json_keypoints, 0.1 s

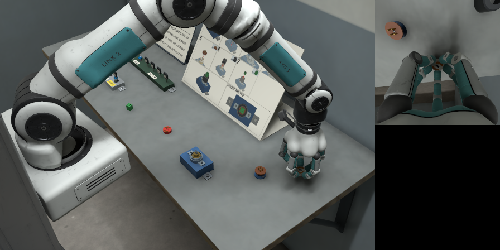R 562 -303 45, 0 0 -100, 33 -94 0, 23, tips 0 -19 146, 18 -6 146, 11 16 146, -12 16 146, -19 -6 146. Base. Camera -159 -692 891, 49 58 -65, 72 -69 -6
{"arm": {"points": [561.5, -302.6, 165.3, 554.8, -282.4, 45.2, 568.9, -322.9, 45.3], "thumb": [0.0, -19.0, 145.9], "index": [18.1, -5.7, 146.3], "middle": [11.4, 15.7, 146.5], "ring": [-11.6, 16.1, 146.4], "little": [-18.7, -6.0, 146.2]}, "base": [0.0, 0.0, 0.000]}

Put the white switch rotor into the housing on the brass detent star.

{"arm": {"points": [533.9, -259.7, 176.4, 531.8, -246.1, 56.4, 536.7, -273.5, 56.4], "thumb": [0.0, -11.0, 141.7], "index": [6.0, -2.0, 140.0], "middle": [3.8, 5.2, 140.1], "ring": [-4.1, 5.6, 139.9], "little": [-7.7, -2.1, 140.8]}, "base": [-0.1, 0.0, 0.000]}
